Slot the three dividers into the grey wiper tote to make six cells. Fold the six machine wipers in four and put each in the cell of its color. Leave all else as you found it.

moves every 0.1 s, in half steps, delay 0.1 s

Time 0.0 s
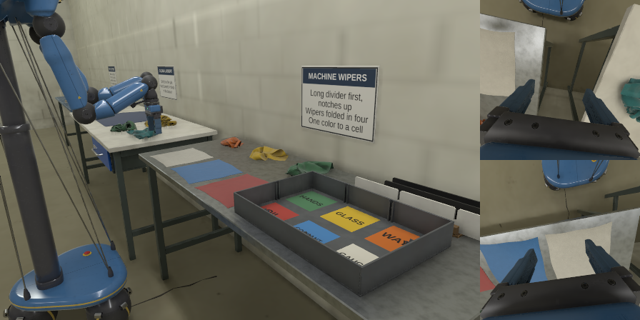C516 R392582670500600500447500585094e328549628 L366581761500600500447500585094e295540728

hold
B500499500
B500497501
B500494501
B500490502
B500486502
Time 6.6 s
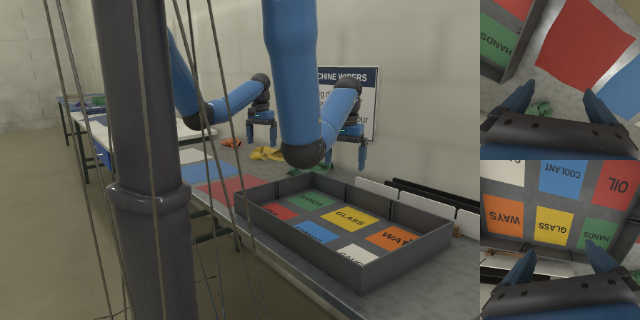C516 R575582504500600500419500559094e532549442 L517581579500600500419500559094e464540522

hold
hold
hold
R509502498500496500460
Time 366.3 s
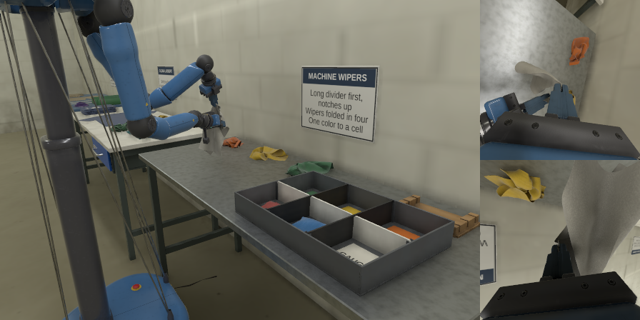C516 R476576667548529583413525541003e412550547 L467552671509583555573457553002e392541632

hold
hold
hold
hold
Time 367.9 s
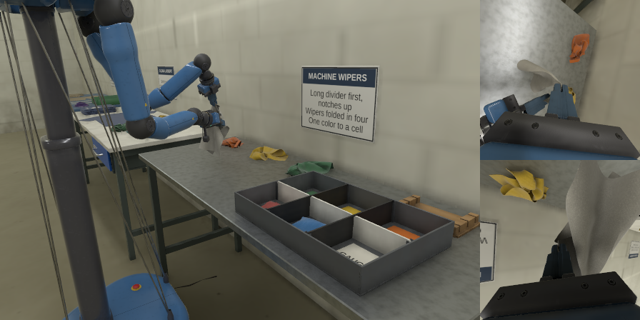C516 R475574663547533582413531537003e410550544 L465551669515585551573456551002e388543632

R491474464476492489500 L484486480489514483500
R488472460474492487500 L482488481486516483500
R490470459474492487500 L484490480486516483500
R490470459474492487500 L484490480487516484500
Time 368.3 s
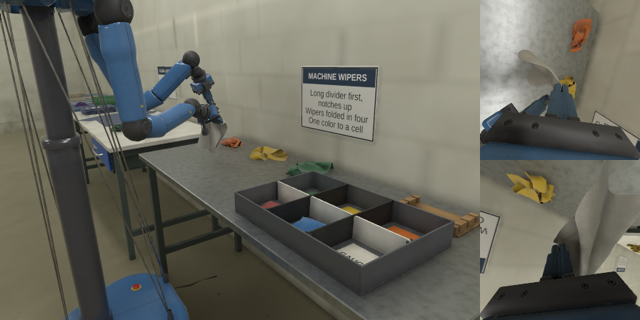C516 R473568655545544578414544525003e408551539 L462548665531586541573451548002e379546632

R491470461474492487500 L484490480487516484500
R490470462474492487500 L484490480486516483500
R488470460473492489500 L484492480486514483500
R488468460473492489500 L484492480488514482500
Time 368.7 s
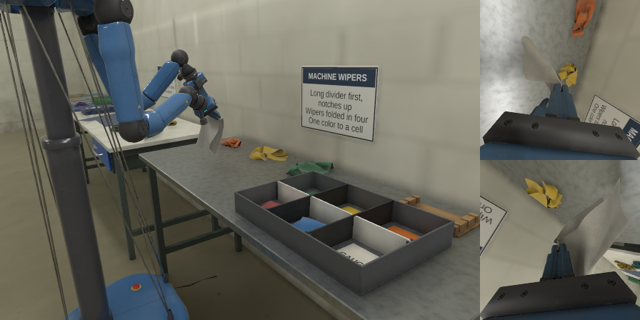C516 R471562646545554571418556510003e407551537 L458546661546585527572447544002e370549632

R488468463474492487500 L485492479488516482500
R488468463474492487500 L485494479487516484500
R488466463474494487500 L487494477487516484500
R487466464474494487500 L488492476488516482500
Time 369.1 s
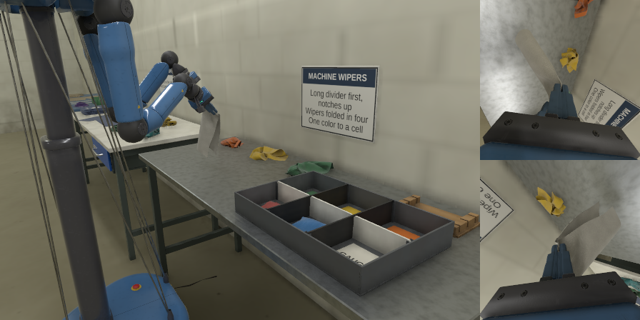C516 R468555638546563563422563495003e407551537 L455545656557581515570442541002e363550631

R485468466473492489500 L487492474488516482500
R487468464473492489500 L485492476486516483500
R486468467476492489500 L487492474487516484500
R489472473478492489500 L490494478489514486500
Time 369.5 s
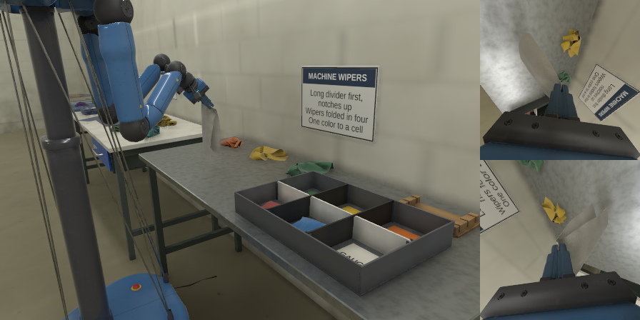C516 R465547629549570551430567475003e408550540 L452543650570572497567437539002e352551628

R491478476480494491500 L492496481490510488500
R493484482485496494500 L494496487494508489500
R496488488491498495500 L495496491497506493500
R498494494
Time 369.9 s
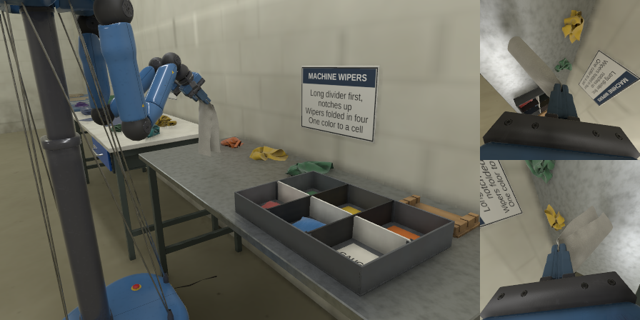C516 R463542625552574544436567463003e409550542 L450542646575565487564433538002e347551626

hold
L500500500
hold
hold
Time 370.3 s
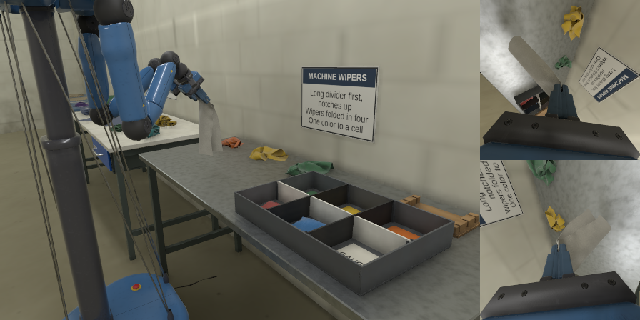C516 R463542624552574543436567463003e409550542 L450542646575564486564433538002e347551625

hold
R499498498
hold
hold
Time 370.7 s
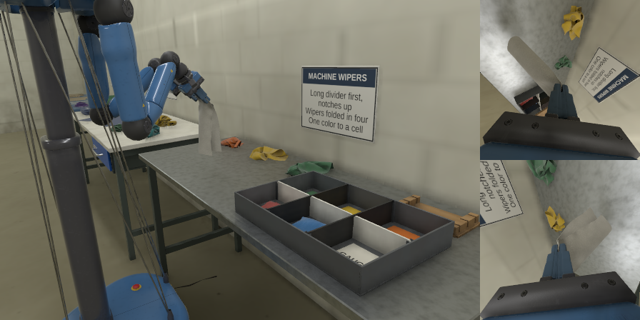C516 R463542624552574543436567463003e409550542 L450542646575564486564433538002e347551625

hold
hold
hold
hold
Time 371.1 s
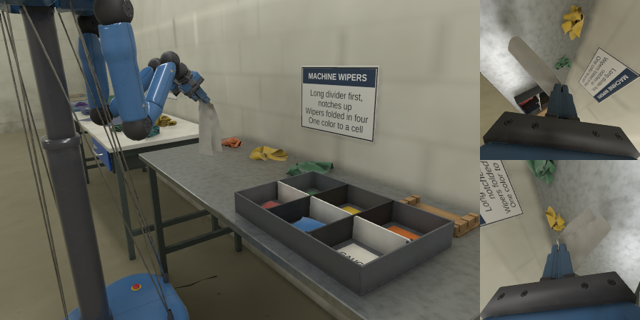C516 R463542624552574543436567463003e409550542 L450542646575564486564433538002e347551625

hold
hold
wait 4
B500498500
B499495500
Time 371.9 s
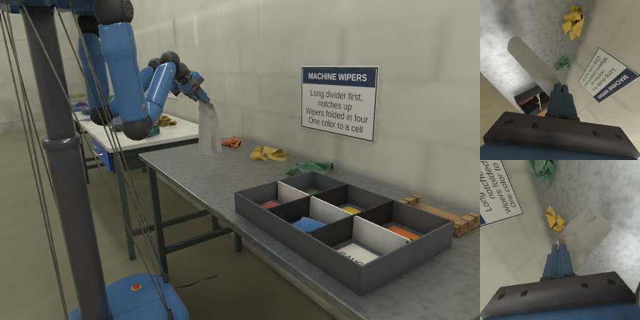C516 R463542624552574543436567463003e409550542 L450542646575564486564433538002e347551625

B498492500
B498488500
B498485500
B497482500
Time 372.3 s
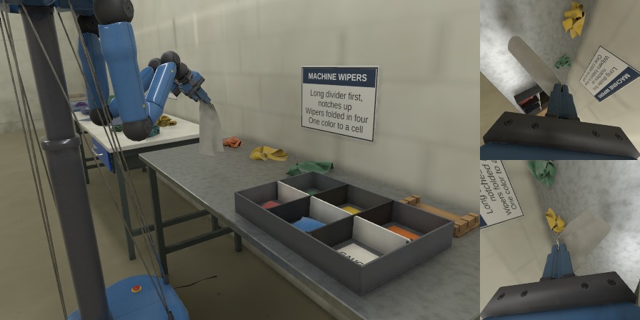C516 R464542620552574543436567463003e411550538 L452542641575564486564433538002e349551621

B496479500
B496476500
B496473500
B495470500
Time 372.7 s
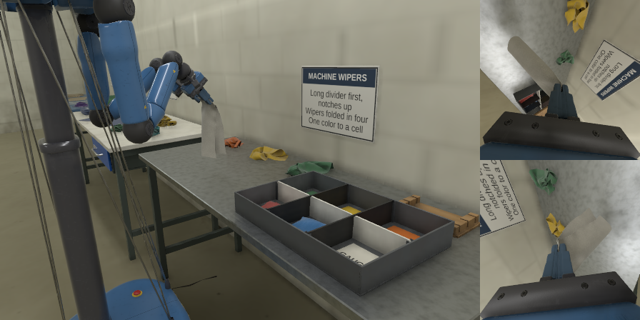C516 R468542610552574543436567463003e415550528 L456542631575564486564433538002e353551611

B494467500
B494465500
B494463500
B493460500
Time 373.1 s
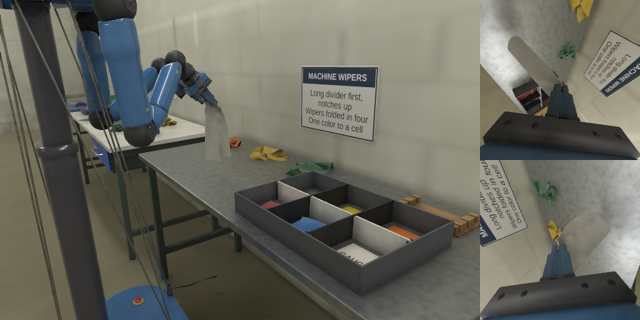C516 R474542595552574543436567463003e420550513 L461542617575564486564433538002e358551596

B493457500
B493455500
B492454500
B491452500
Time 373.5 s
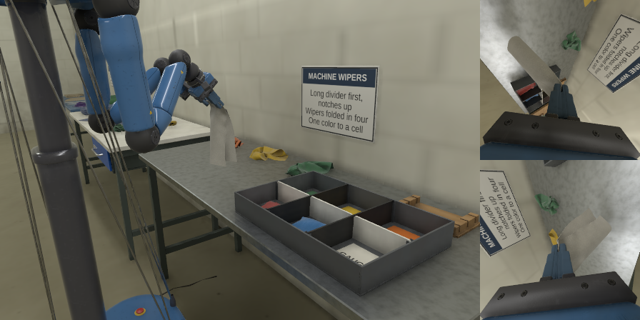C516 R480542579552574543436567463003e425550499 L467542601575564486564433538002e364551582

B491450500
B491448500
B491447500
B491445500
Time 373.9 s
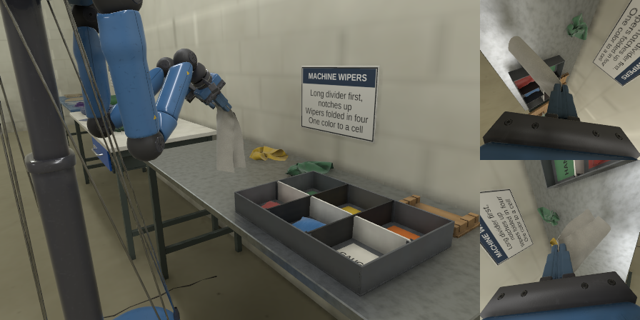C516 R489542555552574543436567463003e435550472 L476542576575564486564433538002e374551555

B491445500
B491444500
B491444500
B490443500
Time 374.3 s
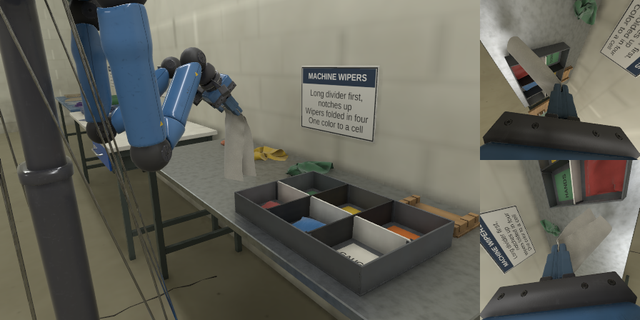C516 R498542531552574543436567463003e444550449 L486542552575564486564433538002e383551532

B490442500
B490442500
B490443500
B490443500
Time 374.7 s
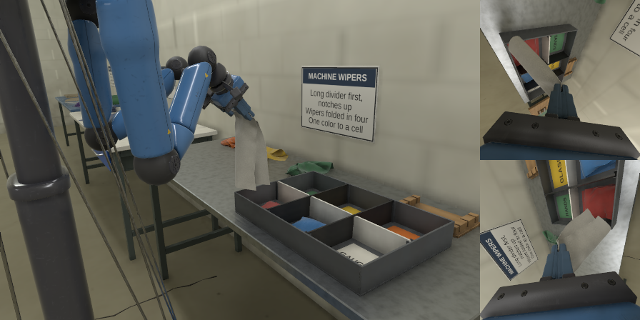C516 R507542506552574543436567463003e453550424 L495542528575564486564433538002e392551508

B491443500
B491444500
B491445499
B491446499
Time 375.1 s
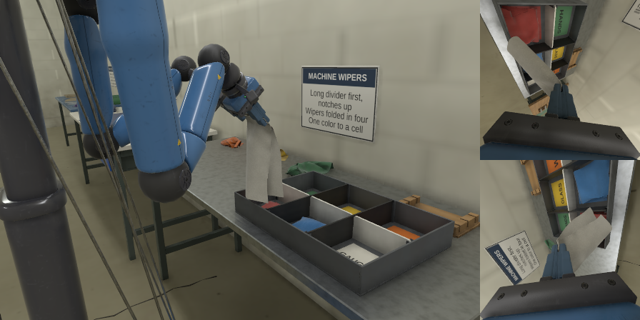C516 R516542483552574543436567463003e462550401 L504542504575564486564433538002e401551484

B491447500
B491448500
B491450500
B492452500
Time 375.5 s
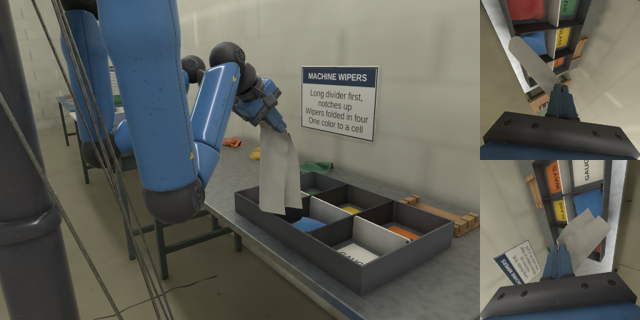C516 R525542460552574543436567463003e471550379 L512542482575564486564433537002e409551462

B492453500
B493455500
B493458500
B493460500
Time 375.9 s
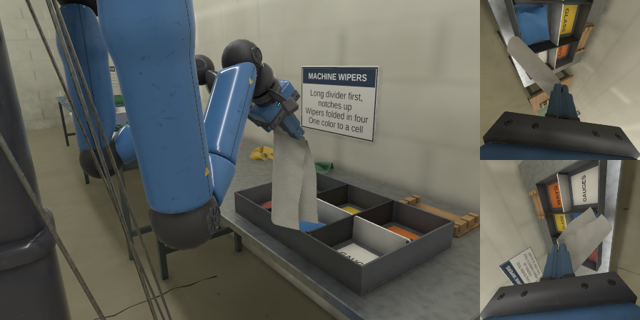C516 R532542441552574543436567463003e478550360 L519542463575564486564433537002e417551443

B493462500
B494464500
B495467500
B495470500
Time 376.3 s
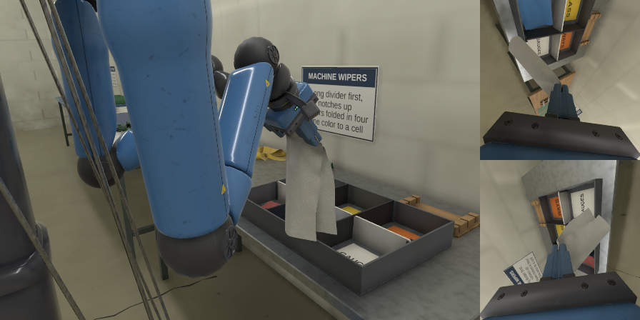C516 R537542428552573543436567463003e482550348 L524542449575564486564433537002e421551431

B495473500
B496476500
B497479500
B497482500
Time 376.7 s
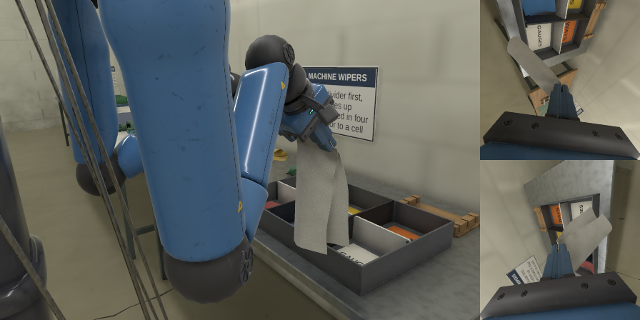C516 R542542416552573543436567463003e488550334 L529542437575564486564433537002e426551417

B497485500
B498489500
B499492500
B499495500
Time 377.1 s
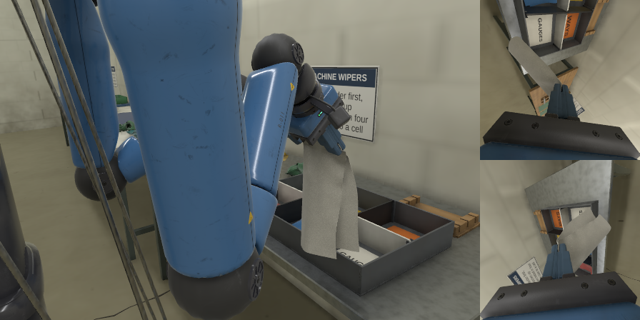C516 R544542410552573543436567463003e490550329 L531542432575564486564433537002e428551412

hold
hold
hold
hold
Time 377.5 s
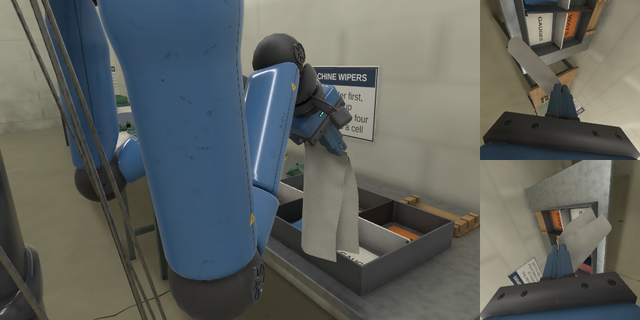C516 R543542410552574543436567463003e490550328 L531542432575564486564433537002e428551412

hold
hold
hold
hold
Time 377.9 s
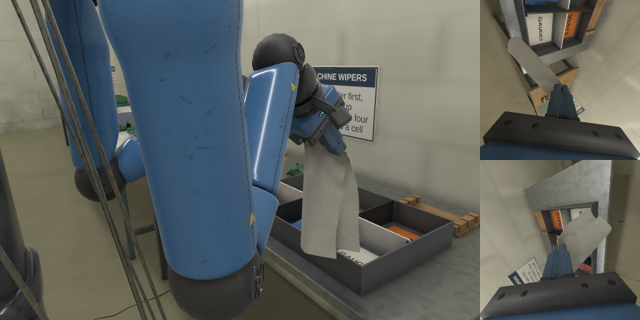C516 R544542410552574543436567463003e490550328 L531542432575564486564433537002e428551412

hold
hold
hold
hold
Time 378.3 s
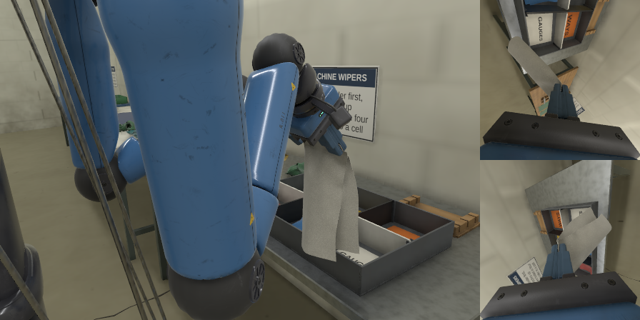C516 R544542410552574543436567463003e490550328 L531542432575564486564433537002e428551412

hold
hold
hold
hold
hold
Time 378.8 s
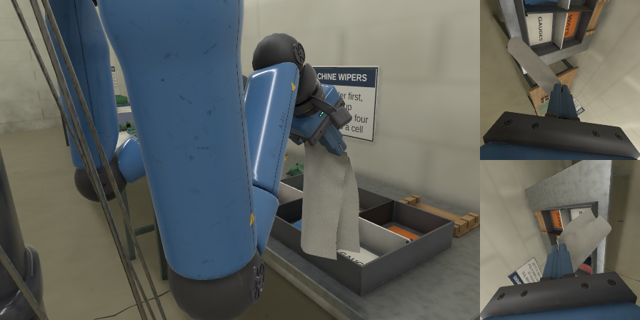C516 R544542410552574543436567463003e490550328 L531542432575564486564433537002e428551412

hold
hold
hold
R500502503503498503500 L498500501501498502500
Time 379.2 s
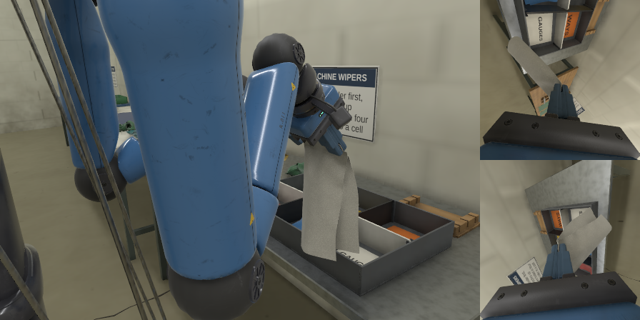C516 R544542410552574543436567463003e490550328 L531542432575564486564433537002e428551412

R498506504503496507500 L498500504504496502500
R498510507507494512500 L498498507507494505500
R498514510510494515500 L498498507509494508500
R497518513511492520500 L496500508512492508500
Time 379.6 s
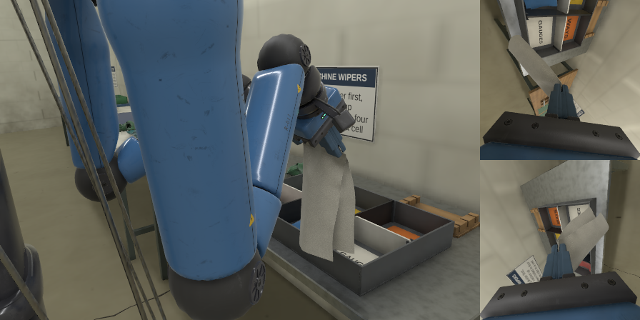C516 R543544412546575548433564464003e490550328 L531542433574567491565434537002e429551412

R497520515513488523500 L496500508513490510500
R495522517513488523500 L496500508513490510500
R495522517513488523500 L496498508515490509500
R494524518515488524500 L496498508515490509500
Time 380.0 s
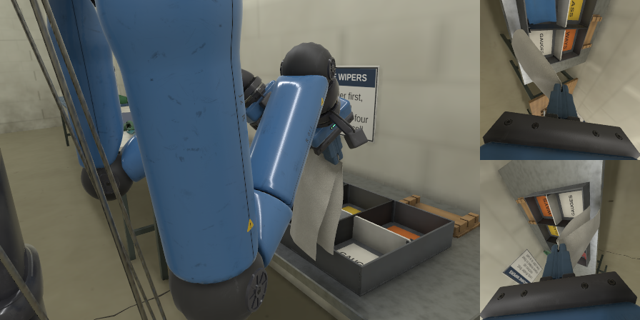C516 R542549415529576558425556464003e490550326 L530542435569572503567435535002e431551413

R495522519515488524500 L496498508513490510500
R495522519515490524500 L496498508513490510500
R494522521515490524500 L498500507514490511500
R494522521515488524500 L499500506514490511500
